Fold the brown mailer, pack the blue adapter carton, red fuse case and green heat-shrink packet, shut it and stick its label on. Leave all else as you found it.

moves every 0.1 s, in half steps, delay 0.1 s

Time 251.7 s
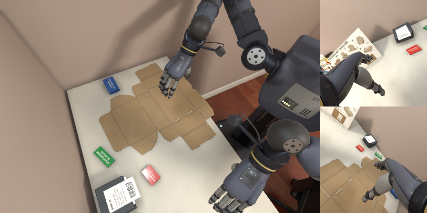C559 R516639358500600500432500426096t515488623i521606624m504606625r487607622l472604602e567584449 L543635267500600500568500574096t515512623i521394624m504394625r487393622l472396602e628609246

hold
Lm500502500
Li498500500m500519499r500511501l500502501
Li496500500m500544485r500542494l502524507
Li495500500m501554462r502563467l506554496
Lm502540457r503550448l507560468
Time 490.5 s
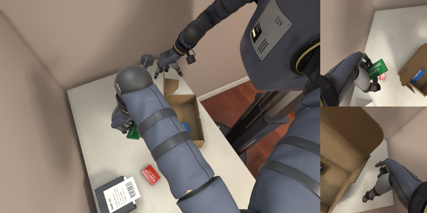C559 R508653384511599501401511496072t515488623i515605624m506543574r490540566l478539559e559630454 L486618309540590486584457468024t516480606i517427607m506455562r490458556l478458551e528573239

L562414509506544481500
L564422510504540482500
L564436515501536485500
L563466525501524489500
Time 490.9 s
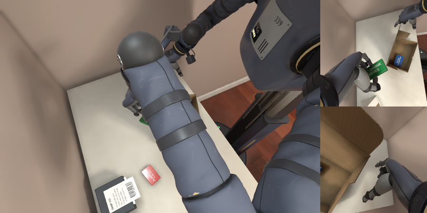C559 R508653384511599501401511496072t515488623i515605624m506543574r490540566l478539559e558630454 L500600311545586476564450442024t516480606i517427607m506455562r490458556l478458551e527568239

L565500537497512492500e485496513
L566532546495500497500e483504518
L564552555492490503500e477512525
L565562556493486504500
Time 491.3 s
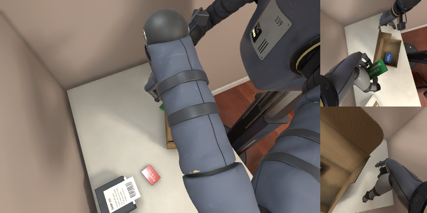C559 R508653384511599501401511496072t515488623i515605624m506543574r490540566l478539559e559630454 L514602319546584471559446440024t516480606i517427607m506455562r490458556l478458551e523569243

L565562556493486504500
L565562556493486504500
L563562557493486504500
L563562557493486504500
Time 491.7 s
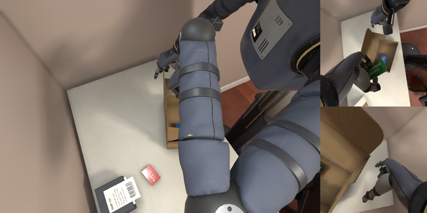C559 R508653384511599501401511497072t515488623i515605624m506543574r490540566l478539559e559630454 L528616331546583470567445450024t516480606i517427607m506455562r490458556l478458551e515575255

L562564553494486506500
L548566549497484509500
L529568543499480515500
L502572533503476522500
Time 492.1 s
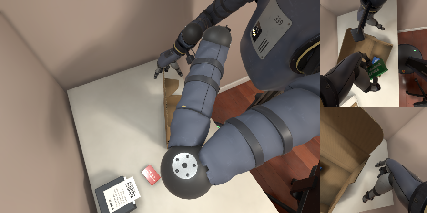C559 R508653384511599501401511496072t515488623i515605624m506543574r490540566l478539559e559630454 L540631343545585472575447461024t516480606i517427607m506455562r490458556l478458551e509586272

L481576525508472529500
L469580521511468534500
L462582519512468536500e515548514
L459582518512468536500e516546518
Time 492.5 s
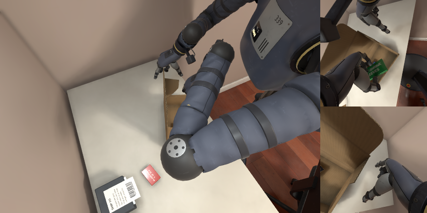C559 R508653384511599501401511496072t515488623i515605624m506543574r490540566l478539559e559630454 L535648349530594486592468477024t516480606i517427607m506455562r490458556l478458551e511596277

L460582520510468537500e518552523
L460582520510468537500e524558528
L464578518509470535500e525556530
L478548509508482523500e517534520
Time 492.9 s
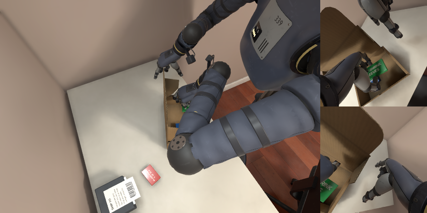C559 R508653384511599501401511496072t515488623i515605624m506543574r490540566l478539559e559630454 L525667354506600498600494499024t516480606i517427607m506455562r490458556l478458551e516608283

L492516501503494509500
hold
hold
hold
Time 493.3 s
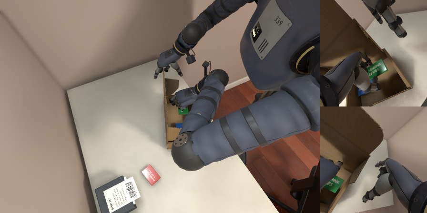C559 R508653384511599501401511496072t515488623i515605624m506543574r490540566l478539559e559630454 L523671355499600500600501504024t516480606i517427607m506455562r490458556l478458551e517609283

hold
L498500501
hold
L498500501
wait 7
L494524500500490500500
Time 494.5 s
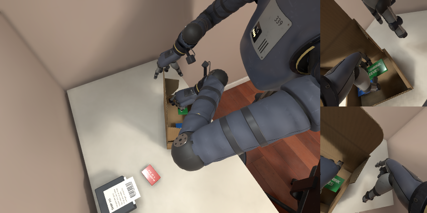C559 R508653384511599501401511496072t515488623i515605624m506543574r490540566l478539559e559630454 L523671355499600500600501504024t516480606i517427607m506455562r490458556l478458551e517609283

L488548502500482500500
L490562501500486500500e518526511
L496566501e516522510
L500566500e515522508
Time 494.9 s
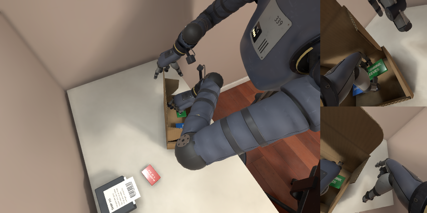C559 R508653384511599501401511496072t515488623i515605624m506543574r490540566l478539559e559630454 L521681355499600500599501513024t516480606i517427607m506455562r490458556l478458551e520615286

L502560499e515520506
L502544499
L502530499
L500514500
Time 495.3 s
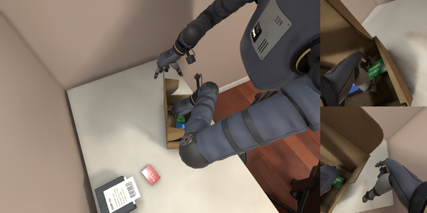C559 R508653384511599501401511496072t515488623i515605624m506543574r490540566l478539559e559630454 L521693355499600500599501513024t516480606i517427607m506455562r490458556l478458551e523619287

L500504500
hold
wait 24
Lt500497499i500504499r500499500
Lt500499500i500501500r500499500
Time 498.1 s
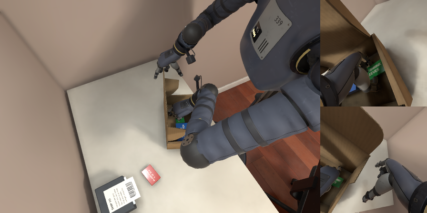C559 R508653384511599501401511496072t515488623i515605624m506543574r490540566l478539559e559630454 L521694355499600500599501513024t516480606i517427607m506455562r490458556l478458551e523619287

Lt500501500i500499500r500501500
Lt500503500i500498500r500501500
Lt498504500i500497499
Lt498504501i499496500m500500501
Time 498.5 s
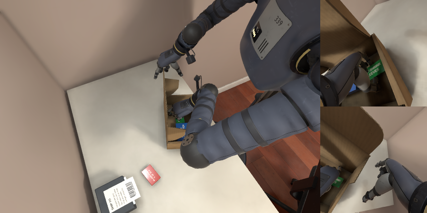C559 R508653384511599501401511496072t515488623i515605624m506543574r490540566l478539559e559630454 L521694355499600500599501513028t516482606i516425607m506455562r490458556l478458550e523619287

Lt499507506i499492507m500501505r500501502l500501501
Lm500501506r500501506l501502505
Lt500504505i500496506m500500506r500501505l501503505
R500500500 Lt499504504i499495504m500500506l501501506
